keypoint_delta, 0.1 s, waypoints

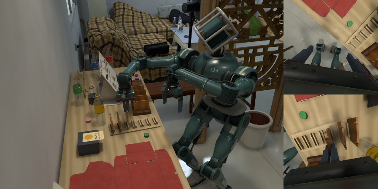R -128 846 1362, -1 100 -1, -98 -1 -20, 5. L 135 765 1256, 0 100 0, -61 0 79, 110. Base. Camera 971, -2 48 88, 100 4 0

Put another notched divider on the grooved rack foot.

R507479523496500495506500500 L499500501 B500500500
